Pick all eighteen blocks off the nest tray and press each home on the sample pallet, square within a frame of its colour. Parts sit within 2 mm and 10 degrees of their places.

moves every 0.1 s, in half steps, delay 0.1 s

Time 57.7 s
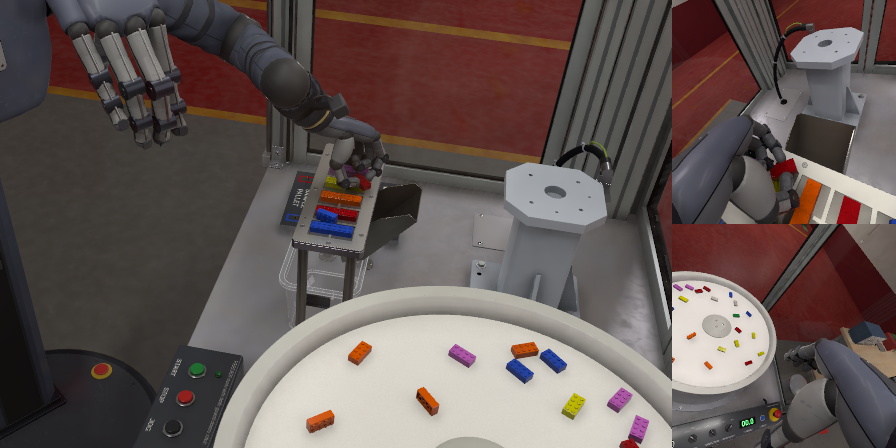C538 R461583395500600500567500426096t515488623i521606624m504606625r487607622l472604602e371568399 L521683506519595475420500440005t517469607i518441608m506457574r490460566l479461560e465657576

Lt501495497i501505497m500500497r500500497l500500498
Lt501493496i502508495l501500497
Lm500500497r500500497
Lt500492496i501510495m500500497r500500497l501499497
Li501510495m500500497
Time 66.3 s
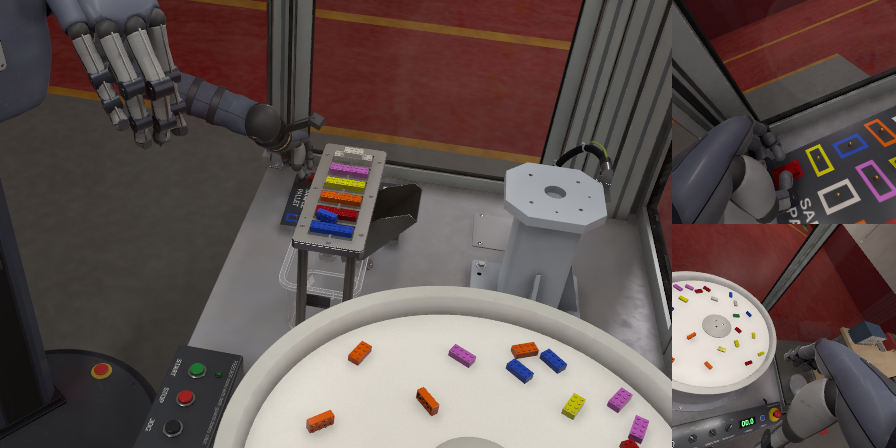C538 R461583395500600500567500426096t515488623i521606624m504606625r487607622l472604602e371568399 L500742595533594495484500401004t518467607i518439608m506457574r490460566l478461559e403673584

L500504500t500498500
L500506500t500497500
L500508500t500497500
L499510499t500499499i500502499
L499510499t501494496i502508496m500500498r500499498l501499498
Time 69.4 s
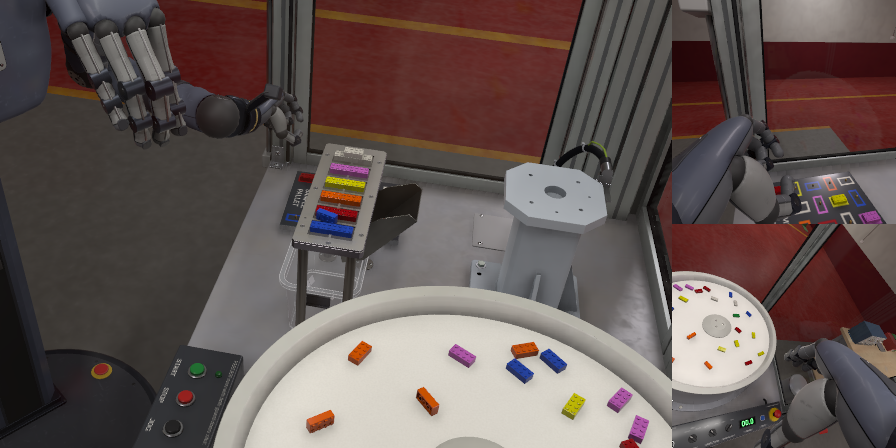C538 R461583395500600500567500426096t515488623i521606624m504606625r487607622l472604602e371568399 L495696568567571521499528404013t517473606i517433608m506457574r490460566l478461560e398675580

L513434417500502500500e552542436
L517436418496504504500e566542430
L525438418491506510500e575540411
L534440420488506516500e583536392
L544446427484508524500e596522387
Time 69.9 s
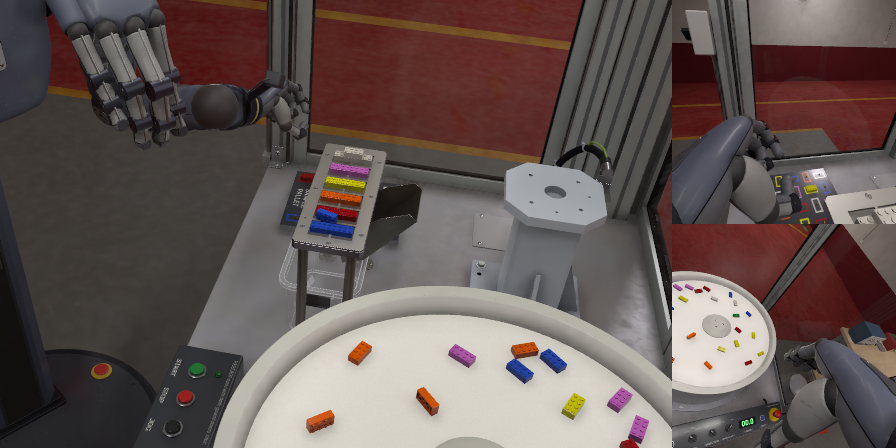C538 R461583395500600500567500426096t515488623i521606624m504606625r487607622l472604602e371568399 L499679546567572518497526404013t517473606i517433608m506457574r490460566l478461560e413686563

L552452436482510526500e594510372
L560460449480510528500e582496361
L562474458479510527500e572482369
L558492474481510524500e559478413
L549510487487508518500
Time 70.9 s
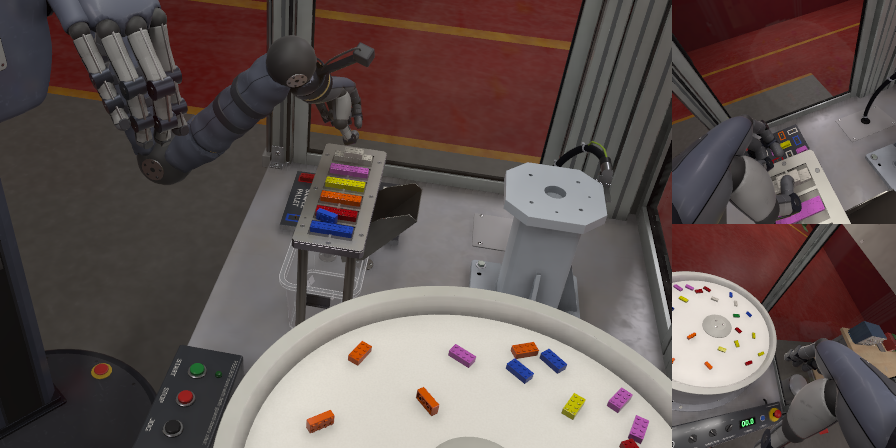C538 R461583395500600500567500426096t515488623i521606624m504606625r487607622l472604602e371568399 L519673527540591492481499402013t517473606i517433608m506457574r490460566l478461560e439686523

hold
L500504500
L501518501
L501534501501500501500
L500538500
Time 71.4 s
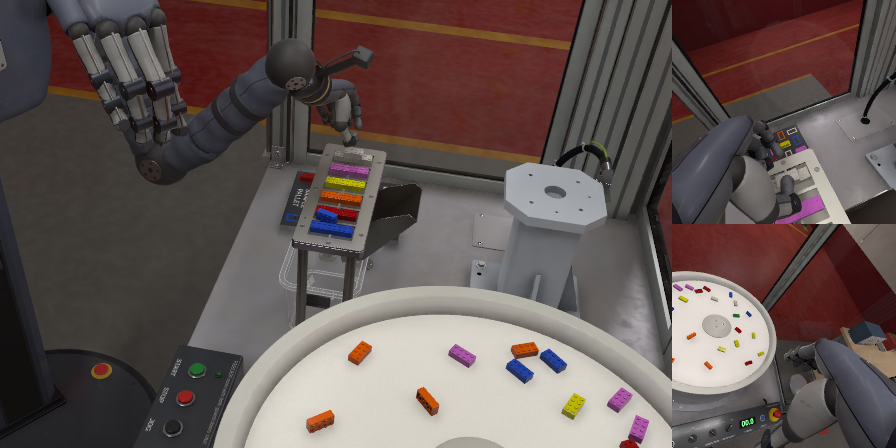C538 R461583395500600500567500426096t515488623i521606624m504606625r487607622l472604602e371568399 L519675527540591492481500402013t517473606i517433608m506457574r490460566l478461560e438686523

L500532500
L500524500
L500518500
L499510499
hold
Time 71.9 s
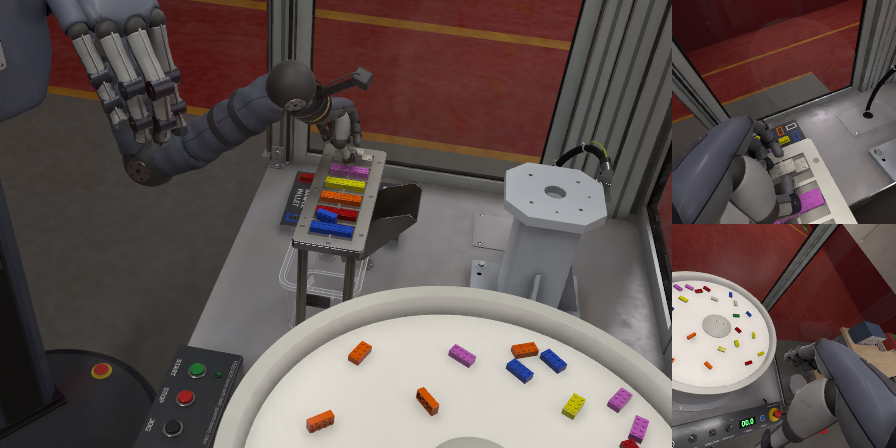C538 R461583395500600500567500426096t515488623i521606624m504606625r487607622l472604602e371568399 L519683527540591492481500402013t517473606i517433608m506457574r490460566l478461560e433687524

L500500500
hold
Lt500496500i500505500
Lt500495500
Li501505500
Li501505500
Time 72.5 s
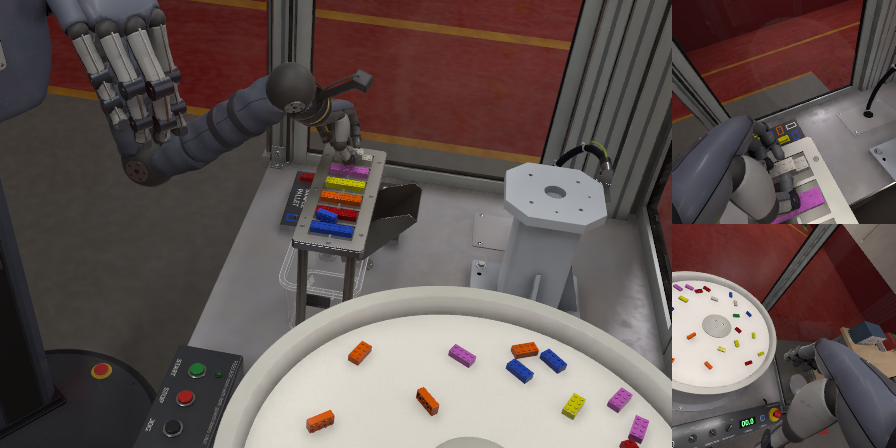C538 R461583395500600500567500426096t515488623i521606624m504606625r487607622l472604602e371568399 L519683527540591492481500402007t517469606i518437608m506457574r490460566l478461560e432688524

Lt500499500i501505500
Lt500498500i500500499
Lt500497500
Lt500498500
Lt500499499i500504499r500500499
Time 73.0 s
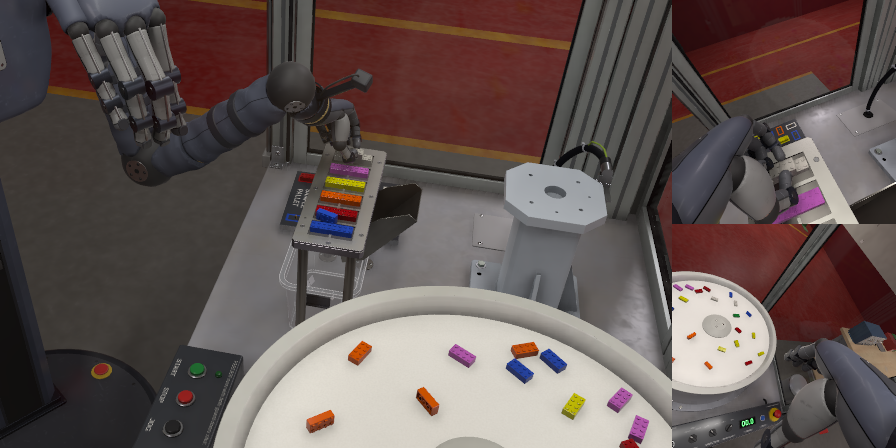C538 R461583395500600500567500426096t515488623i521606624m504606625r487607622l472604602e371568399 L519683527540591492481500402003t517466607i518439608m506457574r490460566l478461560e432688524

Lt501498498i501506498m500500497r500500497l501500497
hold
Lt500497498i501506498m500500497r500500497
Lt500496498m500500497r500500497l501499497
Lm500500497
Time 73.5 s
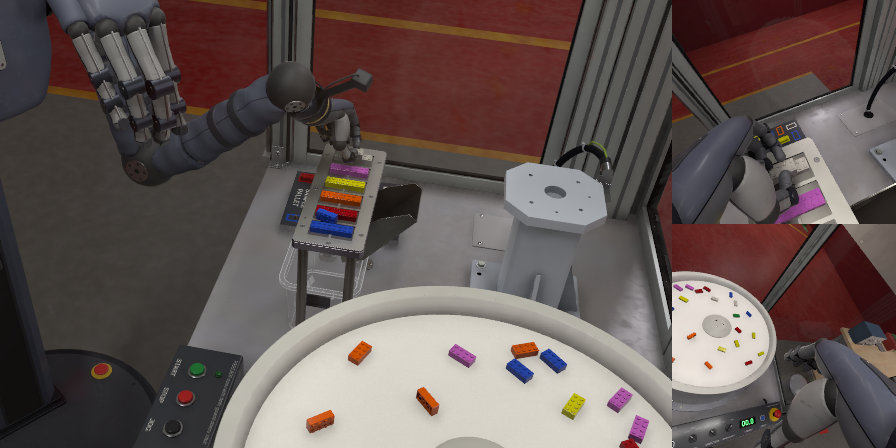C538 R461583395500600500567500426096t515488623i521606624m504606625r487607622l472604602e371568399 L519683527540591492481500402003t518467606i518440608m506457571r490460563l479461557e432688524

Lt500495498i501506497m500500497r500500497
Lt500494497i501507496m500500497r500500497l500500498
Li501508496m500500497l500500498
Lt501493497i502509496m500500497r499499498l500500498
Lm500500497l500499498
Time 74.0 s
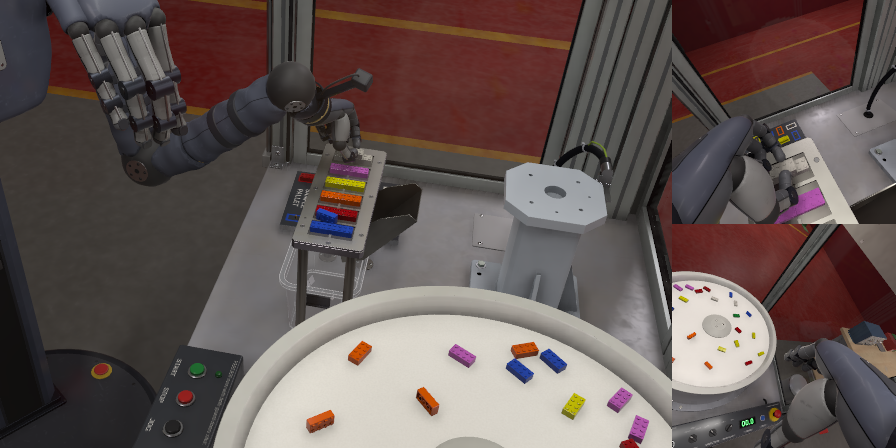C538 R461583395500600500567500426096t515488623i521606624m504606625r487607622l472604602e371568399 L519683527540591492481500402003t518467606i518440608m507456566r491460558l479460553e432688524

L499494499m500499498r500499498
L500486497r500499499l500499499
L501474499e519496503
L499466499t500494497i501507496m500499499r500498499
L499462501t500496498i500505497
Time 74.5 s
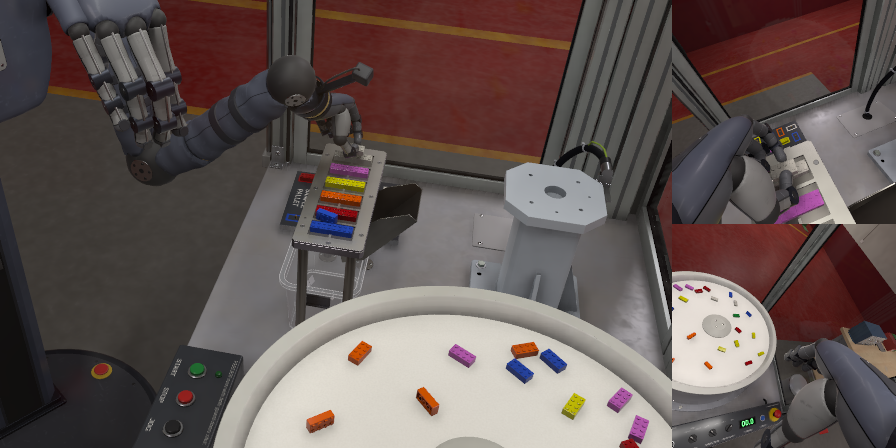C538 R461583395500600500567500426096t515488623i521606624m504606625r487607622l472604602e371568399 L519680527540591492481500402004t518467607i519441608m507456563r490458557l478459551e434687524

L500464500t500497498i500504497
L500478500m500500501r499500501
Ll500500501
Li501504498
hold
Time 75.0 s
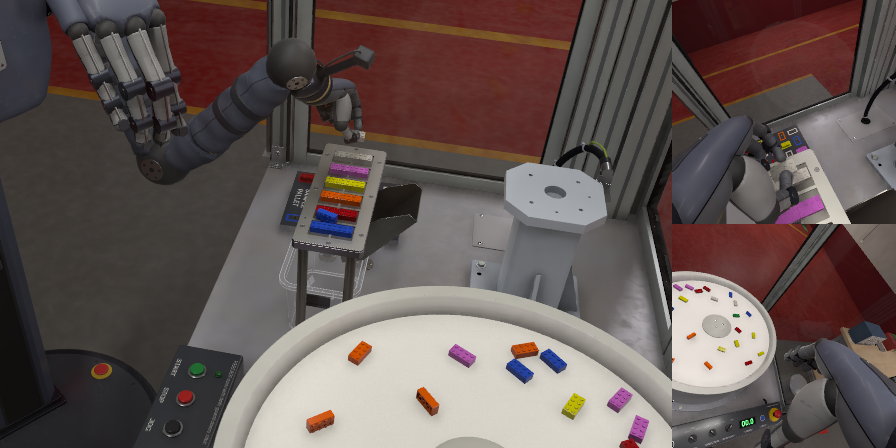C538 R461583395500600500567500426096t515488623i521606624m504606625r487607622l472604602e371568399 L519674527540591492481500402004t518467607i518441608m506455563r490457557l478459552e439686523

L500500506
L506500524501500501500
L513502549502500504500
L521510575
L525520592500500503500e507502549
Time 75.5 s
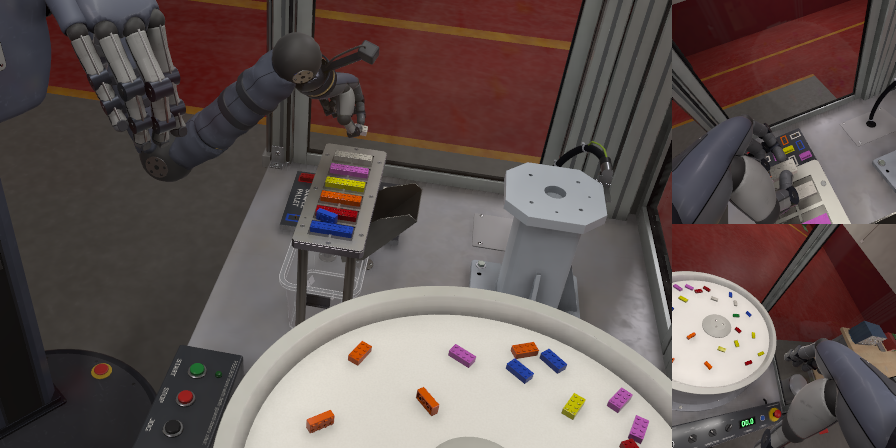C538 R461583395500600500567500426096t515488623i521606624m504606625r487607622l472604602e371568399 L521674534538592493481500402004t518467607i519441608m506455563r489457557l478459552e440686526

L527530599502498504500e503502554
L528538598t500496498e498500550
L529546591500500503500i501506497r500500499e495500544
L530552586500500503500t500494497l500500499e496500540
L533560580501498501500i501507497e495498536
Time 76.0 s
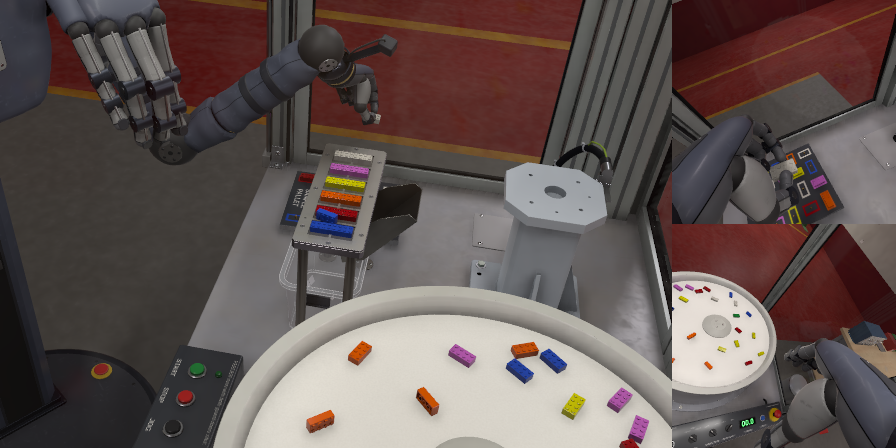C538 R461583395500600500567500426096t515488623i521606624m504606625r487607622l472604602e371568399 L528684559535593493481500402004t518467607i519441608m506455563r489457557l478459552e440686538

L532566578501498501500t500493496i501508496m500500499
L531572571500498503500t500492496
L532578563t500491496i501509495
L533584556501498501500
L534588549503498503500
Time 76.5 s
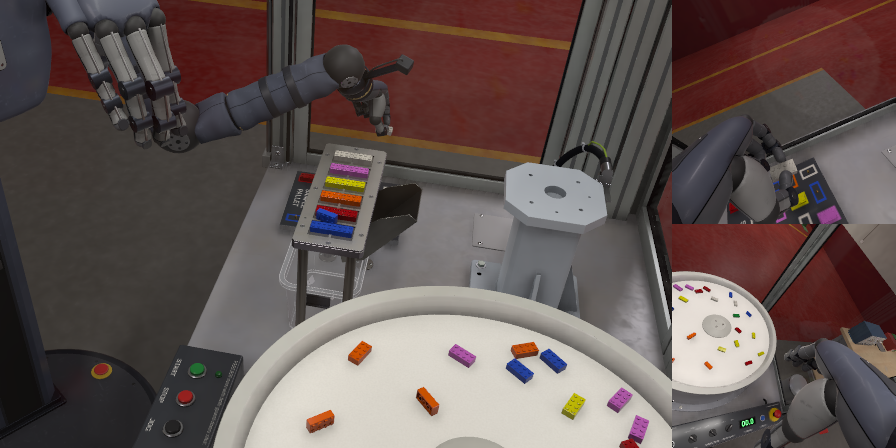C538 R461583395500600500567500426096t515488623i521606624m504606625r487607622l472604602e371568399 L537703578533594494483499402004t517467607i518441608m507455563r490457556l478459551e441685546

L532592539e518490519
L530596532500498503500e521490516
L522588523
L515576511501498501500
L507558501
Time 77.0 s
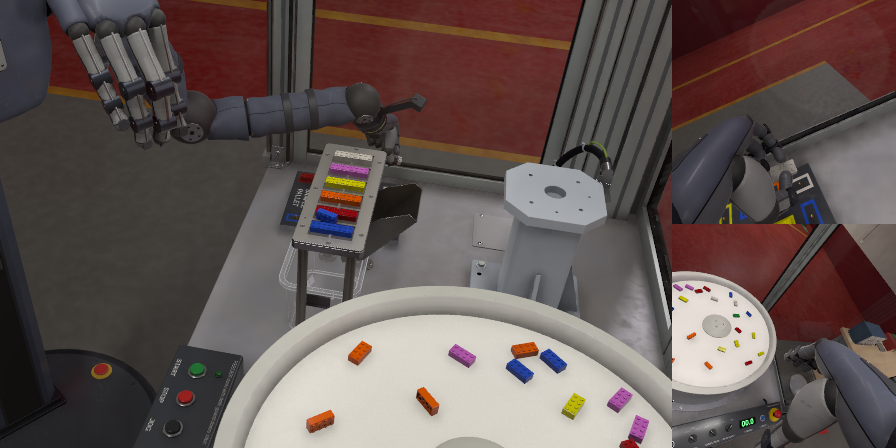C538 R461583395500600500567500426096t515488623i521606624m504606625r487607622l472604602e371568399 L545727588530595495484499401004t517467607i518441608m507455563r490457556l478459551e446682550

L503542497
L501522499
Lt501493496i501506497r500499499
Lt501495497i501504498
Lm500500501r500500501
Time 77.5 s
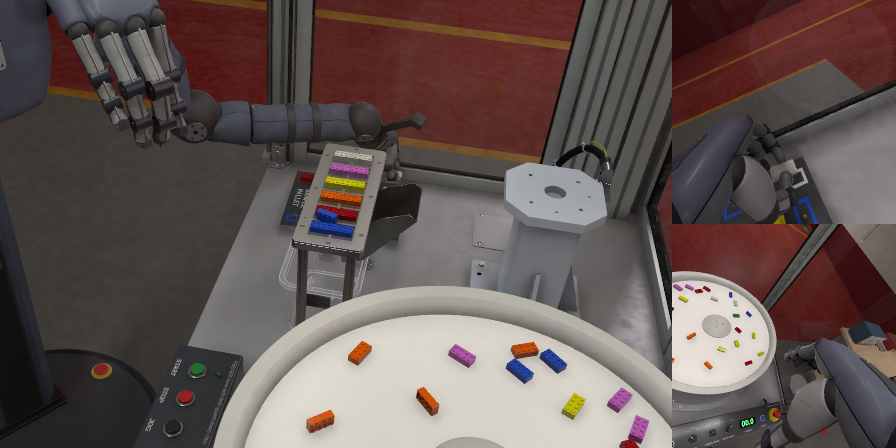C538 R461583395500600500567500426096t515488623i521606624m504606625r487607622l472604602e371568399 L545735588530595496485500401004t517467607i518441608m507455563r490457556l478459551e448682550

L499500499l501500501
L499508499500502492500
L499516501498502485500
L497520500496504480500i501505498
L497520500499504480500m500501501
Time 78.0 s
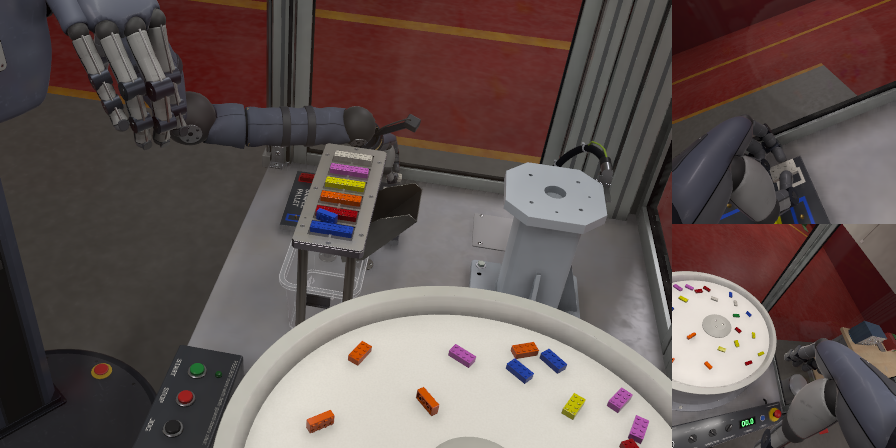C538 R461583395500600500567500426096t515488623i521606624m504606625r487607622l472604602e371568399 L546737588537593494483500401004t518467607i519441608m506455563r490457557l478459552e445683550

L499524501i500504498
L499528501500500494500t500496498
L500522500
L499516499500500500500
L500510500
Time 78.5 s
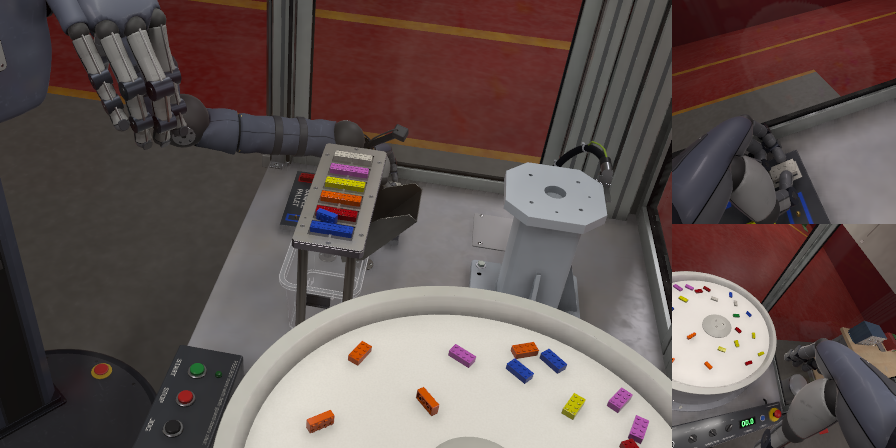C538 R461583395500600500567500426096t515488623i521606624m504606625r487607622l472604602e371568399 L546743588544590493482501402004t518467607i518441608m507456564r490457557l478459552e442684550

L500508500
L500508500
L499510499t500495498i501505498
L499510499t500494497i501506497m500499499
L497512500t500493497i501507497r500500499
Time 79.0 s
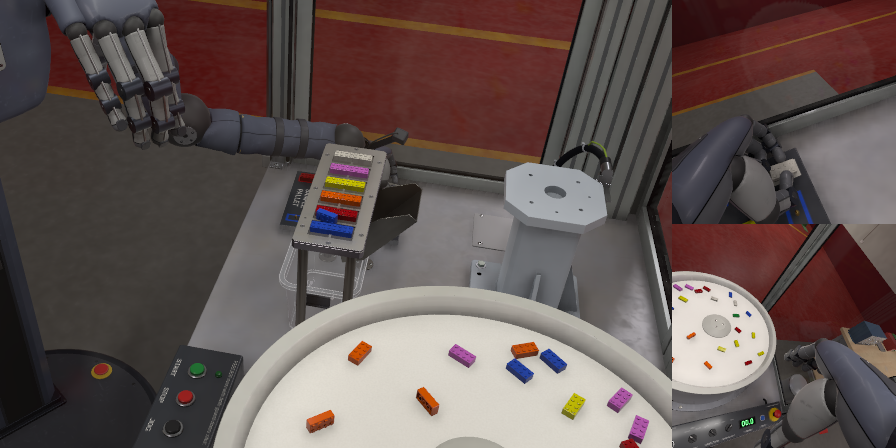C538 R460583395500600500567500426096t515488623i521606624m504606625r487607622l472604602e371568399 L546744588544590493482502402004t518467607i518441608m507456564r490457557l478459552e443684550

Lt500492496l500500499
Li502509496m500500499
Lt500491496
hold
L500508500t499493497i501507496
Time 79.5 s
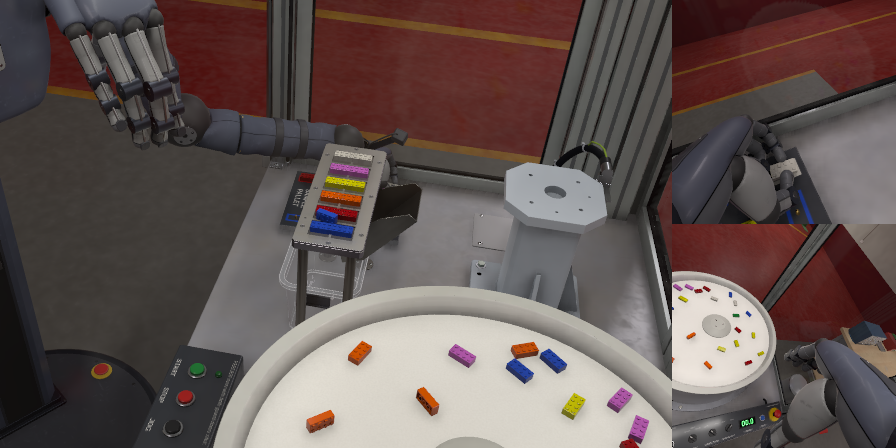C538 R460583395500600500567500426096t515488623i521606624m504606625r487607622l472604602e371568399 L546744588544590493482502402004t519467606i519441608m507455563r490457556l478459551e443684550

L500506500t499498499i500502499
L500504500t500501500i500499500
L500502500t500503500i500498500
Lt500504501i500496500
L500498500t499504500i499496500
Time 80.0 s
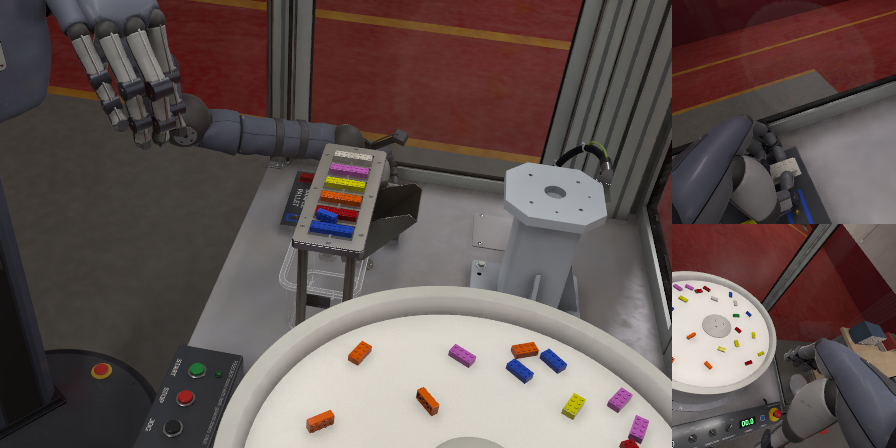C538 R461583395500600500567500426096t515488623i521606624m504606625r487607622l472604602e371568399 L546744588543590493482501402007t519469606i519439608m507455563r490457556l478459551e443684549

L500494500t499502500i499496500m500501503r500501502l500501501
L500488500t499500500m500501506l500501503
L499484499r500502506
L499486499499500501500m500500506r500501504l501501505
L499490499497500500500m500500506
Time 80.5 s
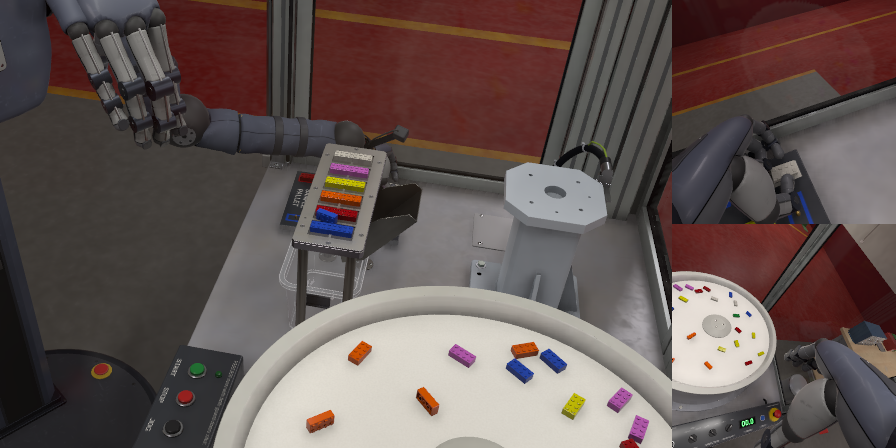C538 R461583395500600500567500426096t515488623i521606624m504606625r487607622l472604602e371568399 L546742587543590493482501402011t518472607i518435608m507456568r490459561l478460554e443684549

Lr500500502
Lr500500502l500500502
Lr500500502
Lr500500502l500500502
Lt500496500i500504500r500501502l501500502
Lt500495500i500505500
Li501505500r500500501
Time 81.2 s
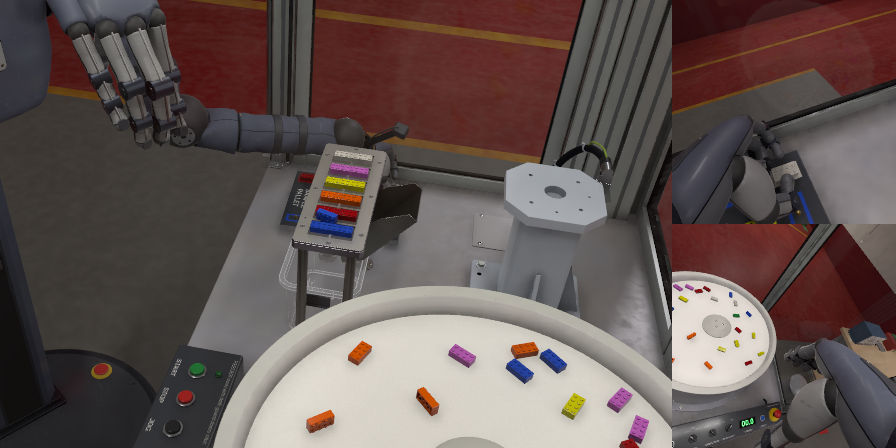C538 R461583395500600500567500426096t515488623i521606624m504606625r487607622l472604602e371568399 L546741587543590492482500402010t518471607i518436608m507456574r490460565l478461559e442684549

Li501505500
Lt500498500i501505500
hold
Lt500497500i500502500
hold
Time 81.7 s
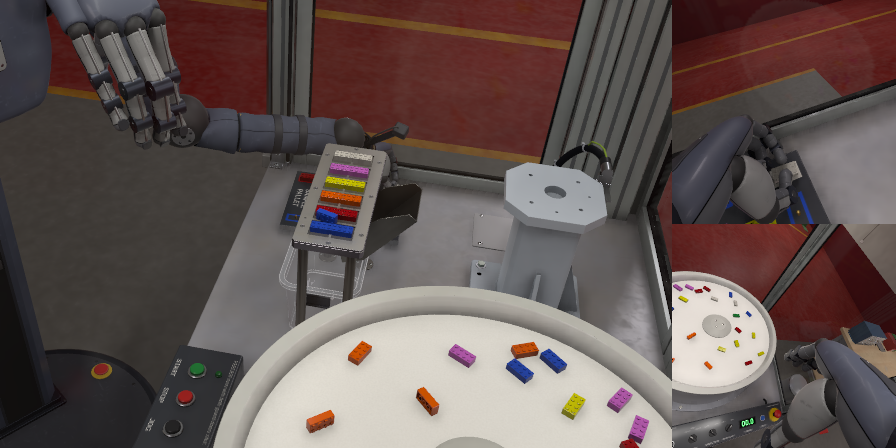C538 R461583395500600500567500426096t515488623i521606624m504606625r487607622l472604602e371568399 L546741587543590492482500402001t518465607i519444608m507456574r490460566l479461560e442684550

hold
Lt500497497i500504497r500500499l500500499
Lt500499500i499500500r500500501
L500500500t500498498i501503498r500500499
L500502500t500500501i500498501r500500501
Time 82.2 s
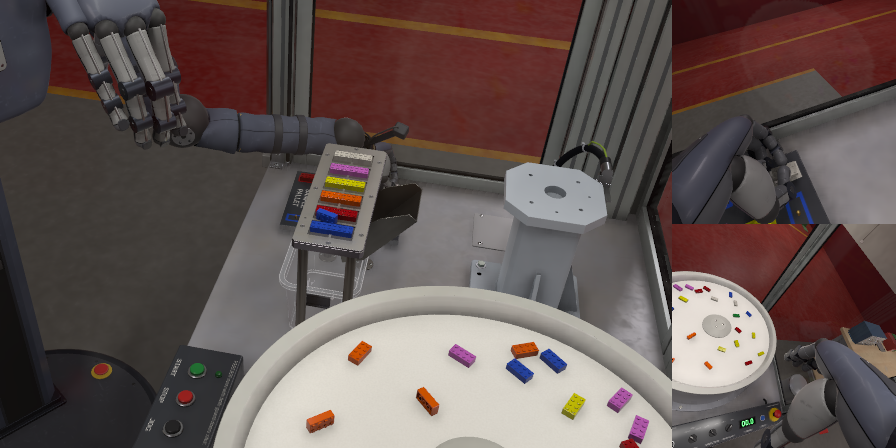C538 R461583395500600500567500426096t515488623i521606624m504606625r487607622l472604602e371568399 L546741587543590492482500402000t518462606i519445607m507456574r490460566l479461559e442684550

L500504500
L500506500l500500501
L500508500
L500508500
L500508500
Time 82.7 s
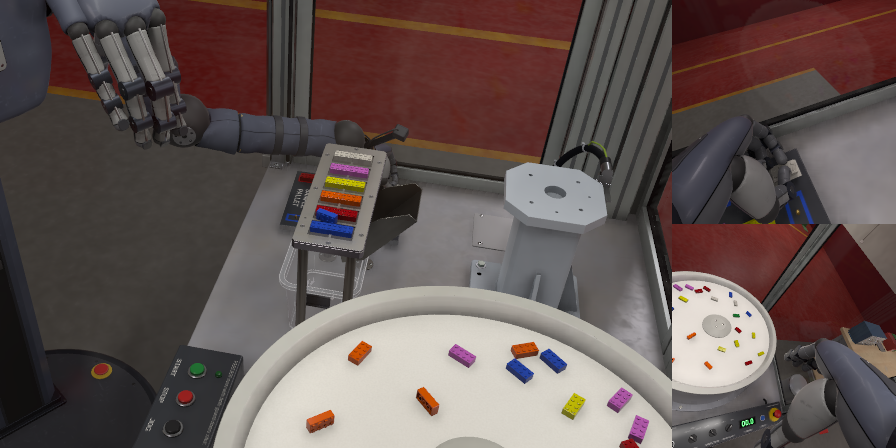C538 R461583395500600500567500426096t515488623i521606624m504606625r487607622l472604602e371568399 L546743587543590492482500402000t518462606i519444607m507456574r490460567l478461560e442684549

L500510500
L500512500
L499514499t499501500i499499501
L497514500t499501501
L497516500t498501501i499499502
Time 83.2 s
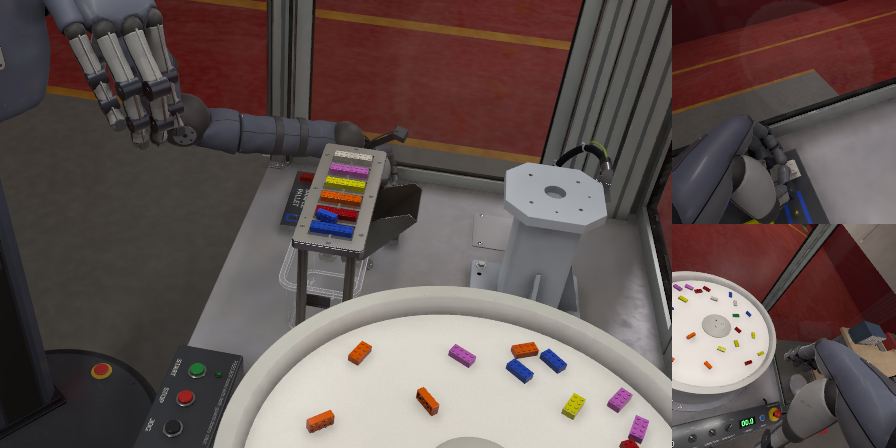C538 R460583395500600500567500426096t515488623i521606624m504606625r487607622l472604602e371568399 L546743588544589492482501402000t518462605i519445607m507456574r490460567l478461560e443684549

Lt499499500i500501500r500500499l501500499
Lt500495498i501504498m500500498r500500497l501500498
Lt500491496i501508496m500500497l501500497
Li501507497m500500497r500500497
L499512499m500500498l500500498
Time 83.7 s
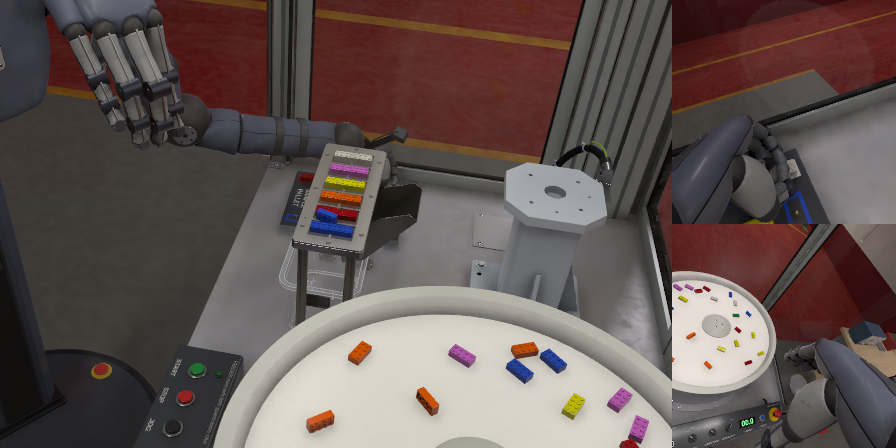C538 R460583395500600500567500426096t515488623i521606624m504606625r487607622l472604602e371568399 L546743588544589492482501402000t519459604i519447605m507456571r490460564l479461557e443684550

L497506497t499498499i500501500l500500499
L497500497t499505502i499495502m500500502r500500502l500500502
L499494499t499509503i499491503l500501502
L500488500t499509503i498491503r500500502l500500502
L500486500t500508501i499494501m499500502r500500502l500500502
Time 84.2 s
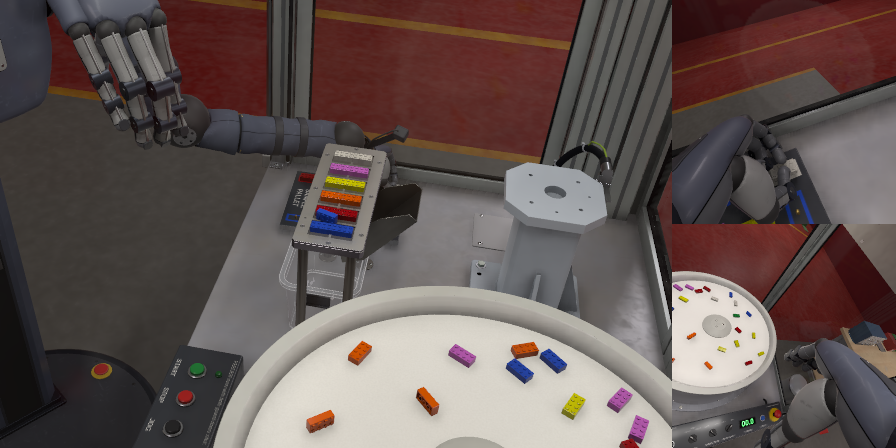C538 R461583395500600500567500426096t515488623i521606624m504606625r487607622l472604602e371568399 L546743587543590492482500402001t518464606i519441607m507456572r490460565l479461558e443684549

L500490500t500503500
L500494500
Lm500500501
hold
hold
L497502500t500496500i500504500
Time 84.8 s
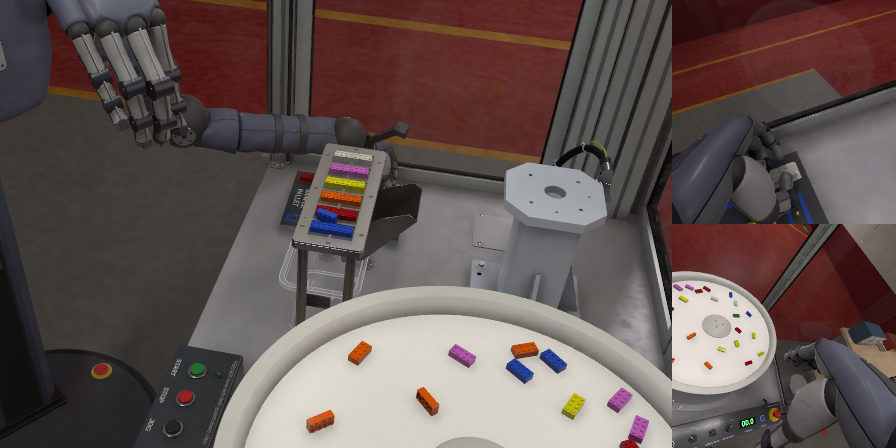C538 R461583395500600500567500426096t515488623i521606624m504606625r487607622l472604602e371568399 L546741587543590492482500402007t518469607i518437608m506456574r490460566l479461560e442684549

L497504500t500495500i501505500
L497508500i501505500
L500508500i501504500
L500508500t500499500
L500508500t500499500
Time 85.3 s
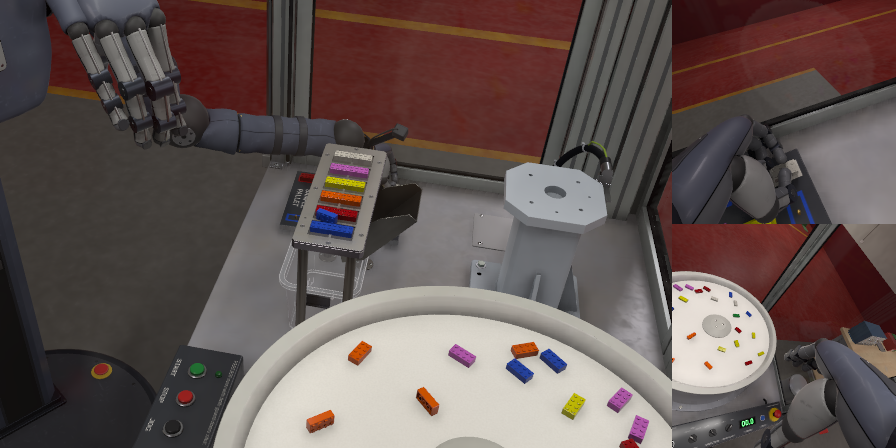C538 R461583395500600500567500426096t515488623i521606624m504606625r487607622l472604602e371568399 L546742587543590492482500402000t518464607i519443608m506456574r490460566l479461560e442684549

L500510500t500502500
L499512499t500498498i500505498m500500498r500499498l500500499
L499514499i500504499l500500498
L499516499m500500497r500500497
L499516499t500498500r500500498l501500498
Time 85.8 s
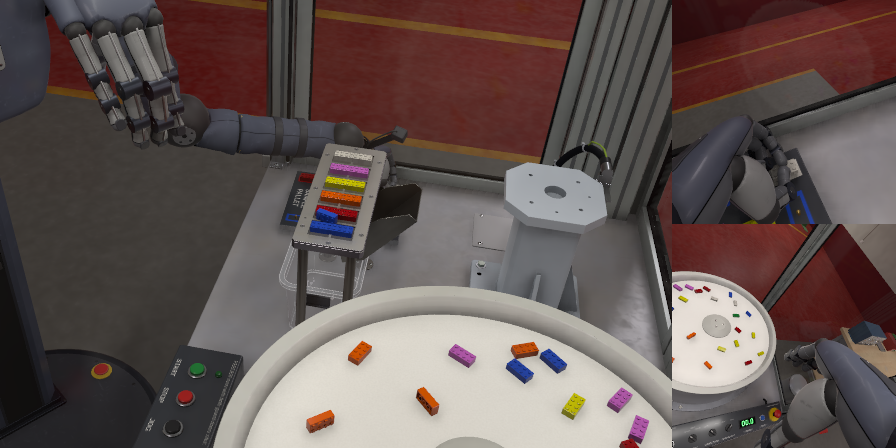C538 R460583395500600500567500426096t515488623i521606624m504606625r487607622l472604602e371568399 L546743588544589492482501402000t518462604i519447606m506456572r490459565l478461558e443684549

L500516497t500497500i500501500m500500498r500500498l501499498
L500514497i500501500m500500498r500499498
Lt499497499i500502499m500500497r500499498l500499498
L499516499t500497499m500500497r500500497l500500498
Lm500500497r500500497l500500498
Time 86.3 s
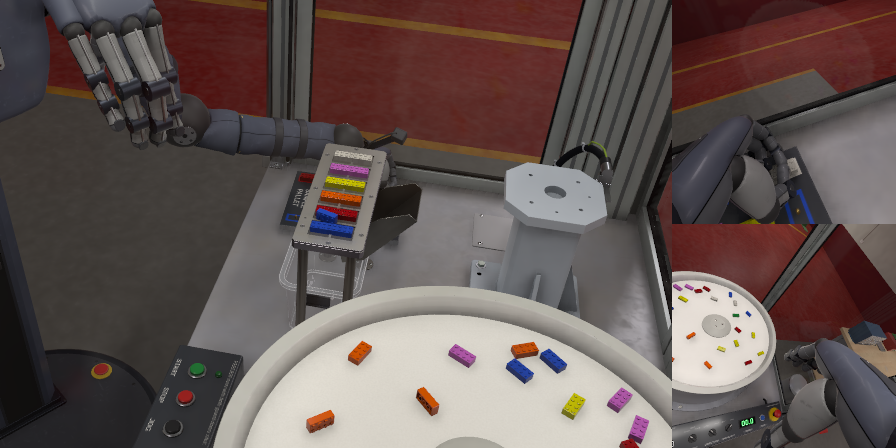C538 R460583395500600500567500426096t515488623i521606624m504606625r487607622l472604602e371568399 L546744588544589492482501402000t519460604i520448605m506456568r490459561l479460556e443684549

L499514499m500500497l500500498
Li500501501m500500497r500499497l500499498
Ll500499498
Lt499498500m500499498l500499498
Lr499499499
L499508499t499500501i499499502m500500502r499500501l501501501
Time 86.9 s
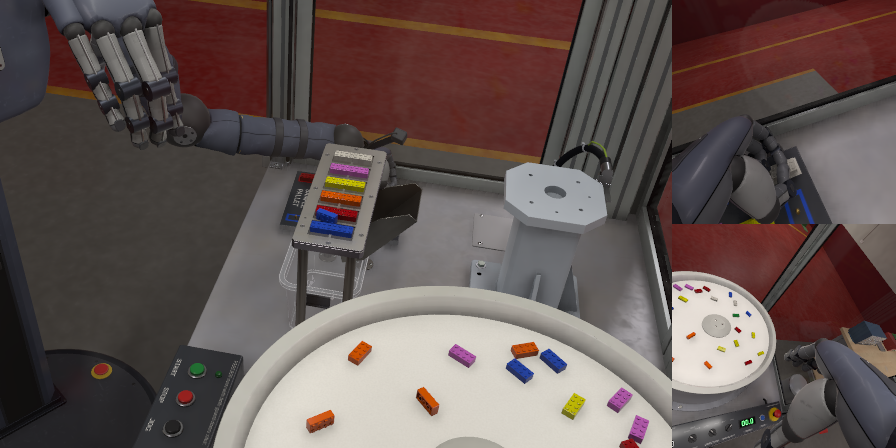C538 R460583395500600500567500426096t515488623i521606624m504606625r487607622l472604602e371568399 L546744588544589492482501402000t519460603i520449604m506456564r490458557l478459552e443684549

L499502499t499502502i499496503m500503504r500503503l501501504
L499496499t499504503i499493503m500501506r500501505l501502507
L499490499499500501500t499504502m500500505r500501504e496500507
L500488500i499494502m500500504r500500503l500501504
L501488501i500498500m500500502r500500502
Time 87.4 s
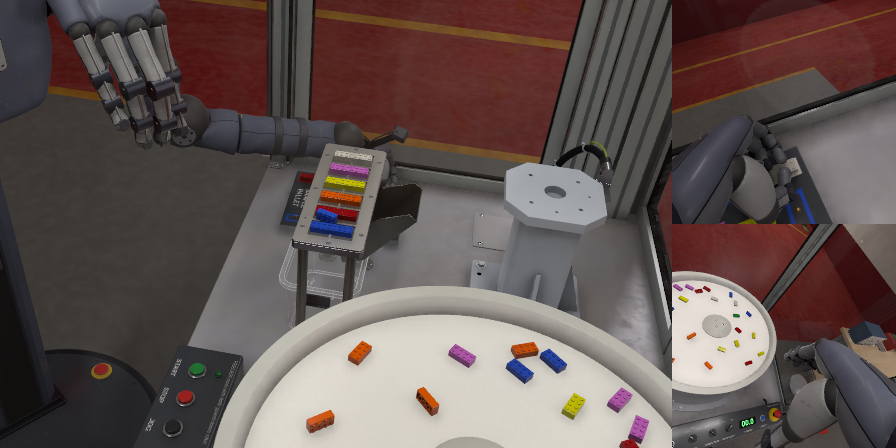C538 R461583395500600500567500426096t515488623i521606624m504606625r487607622l472604602e371568399 L545743587543590492482500402000t518464606i519442608m506457570r490460562l479461558e442684550

Lm500500502r500500502
Li500501500m500500502r500500502
Lm500499503r500500502
hold
Lt500497500i500503500
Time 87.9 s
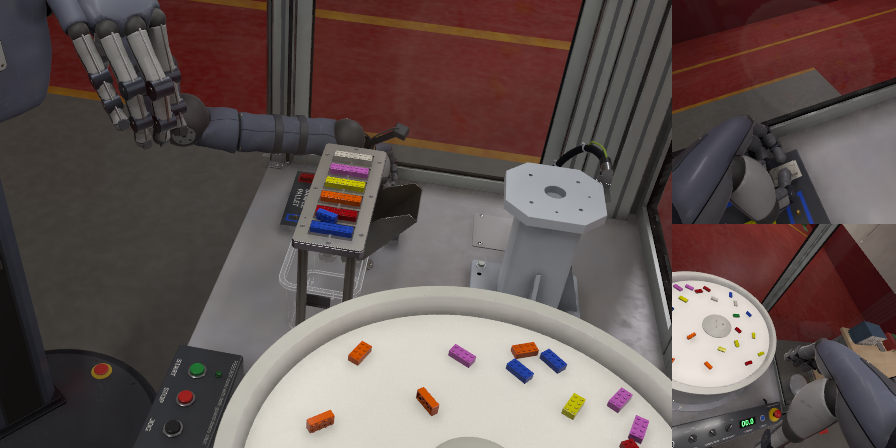C538 R461583395500600500567500426096t515488623i521606624m504606625r487607622l472604602e371568399 L546742587543590492482500402001t517465606i518441608m506457574r490460565l479461559e442684550

L499496499t501494497i501506497m500500499r500500499l500500499
Lt500498500i500502500m499500500r500500501l500500501
L500500500t501495497i501506497m500500499r500500499l500500499
L500506500t501489493i502512493m500500497r500500498l501500498
L500508500t500502501i500498501m500500501r500500501l501500500
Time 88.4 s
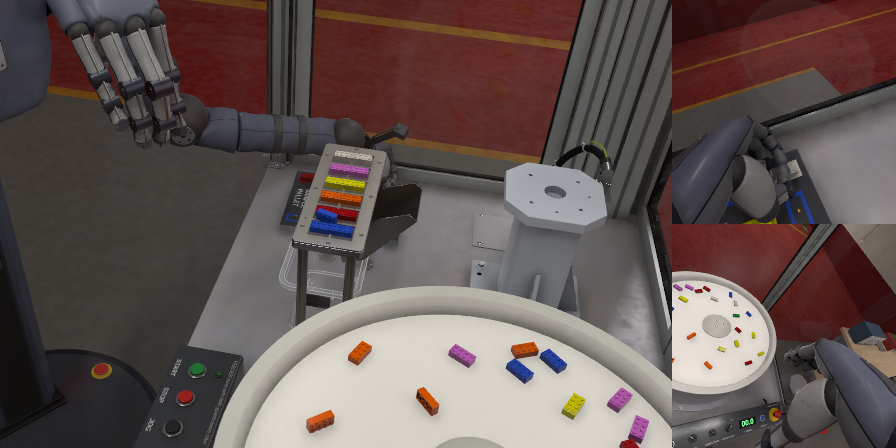C538 R461583395500600500567500426096t515488623i521606624m504606625r487607622l472604602e371568399 L545742587543590492482500402000t518459604i519447606m506456573r490460565l479461559e442684550

L500510500i499497502l500500501
L500508500r500500502
L500508500
L500508500
L500510500
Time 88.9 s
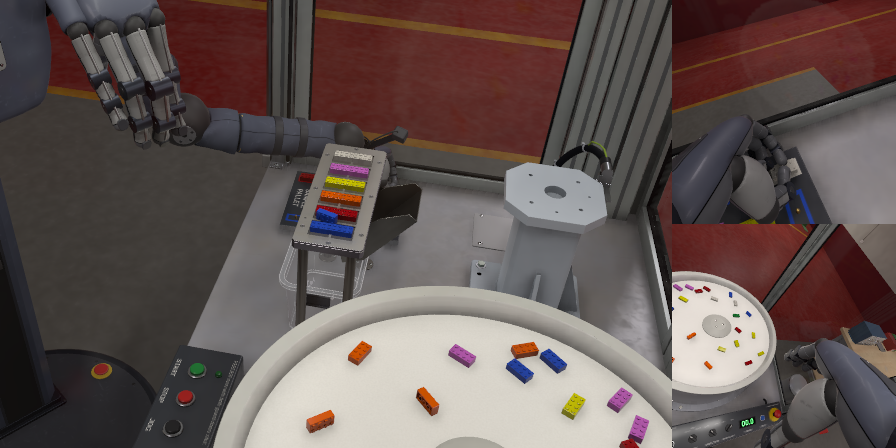C538 R460583395500600500567500426096t515488623i521606624m504606625r487607622l472604602e371568399 L546744587543590492482500402000t518462606i519445607m506457574r490460566l479461559e443684550

L500512500i499498501
L499514499t499500501
L499516499t499500502i499498502
Lt500501501
L499518499t500498500i500502500m500500498r500500498l500500499
L500520500t501494497i501506497m500500497r500500497l501500497
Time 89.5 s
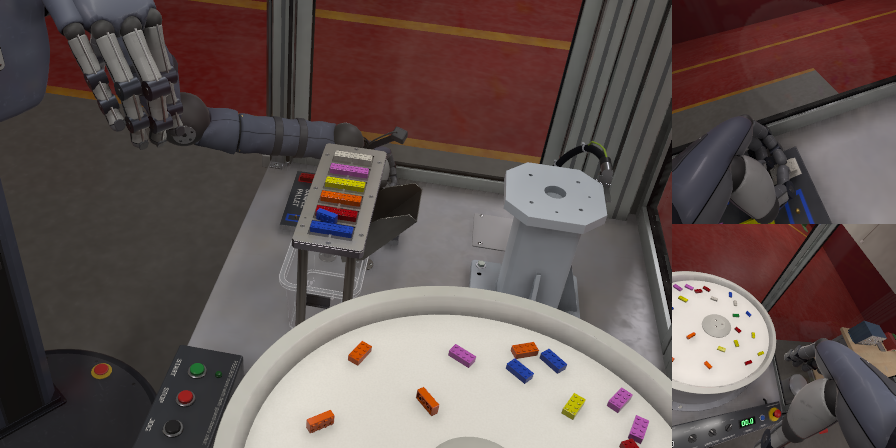C538 R460583395500600500567500426096t515488623i521606624m504606625r487607622l472604602e371568399 L546744587544589492482500402000t518461605i519445606m506457574r490460566l479461560e443683550

L499520499t501493497i501507497m500500497r500500497
Lm500500497r500500497l501499497
Lm500500497r500500497
Lt500496499i501504500m500500497r500500497l500500498
Lm500500497r500500497l500500498
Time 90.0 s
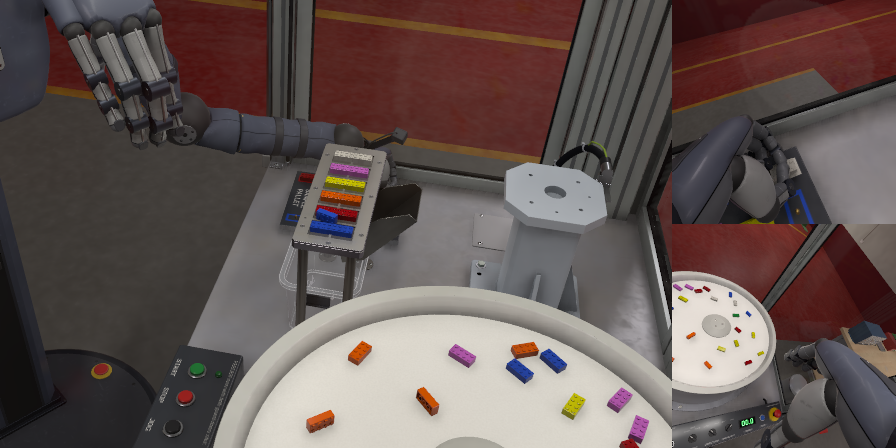C538 R460583395500600500567500426096t515488623i521606624m504606625r487607622l472604602e371568399 L546744588544589492482500402000t519459603i519448604m506456570r490460562l479460556e443683550

Lt499497499i500503500m500500497l500500498
Lt499497499i500502500r500500498
L499510499t499500500i499499501m500500501r500500501l500500501
L499500499t499505502i499494502m500500502r500500502l500500503
L499484499t499509504i498490503m500500507r500499505l500501503
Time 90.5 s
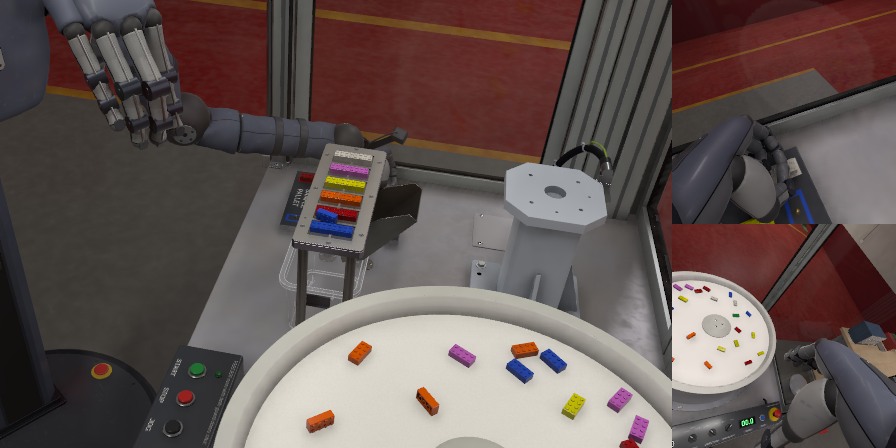C538 R460583395500600500567500426096t515488623i521606624m504606625r487607622l472604602e371568399 L546744588544590492482500402000t519459604i520448605m506456566r490460559l479460553e443683550

L499470499501500501500t499509504i498490503r500500505l500500502
L500466497503500511500t499505501i499495501m500500505r500499503l500500502
L500472497506498524500t500502499r500500502
L503474497507498531500r500500502l500500502
L503478497507498534500
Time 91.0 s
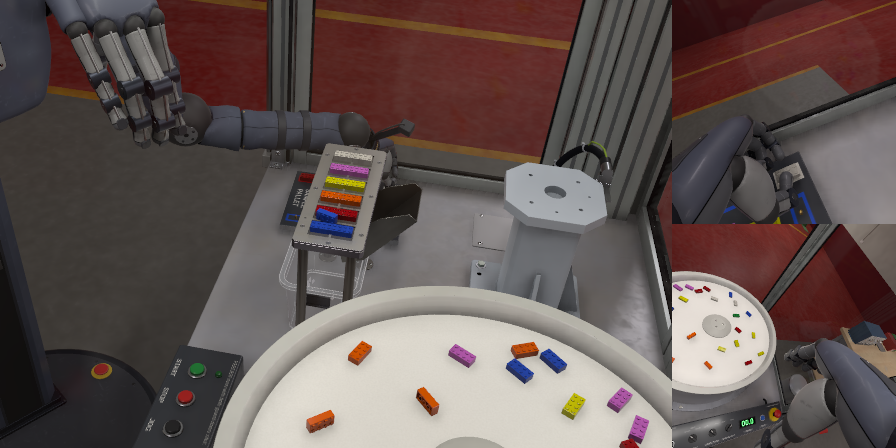C538 R460583395500600500567500426096t515488623i521606624m504606625r487607622l472604602e371568399 L545738587536593494483501402006t517468607i518437608m506457574r491460565l478461557e445683550

L500476500505498534500
L499474504505498534500l501500501
L499482504503498530500
L500496503501498525500
L500514500
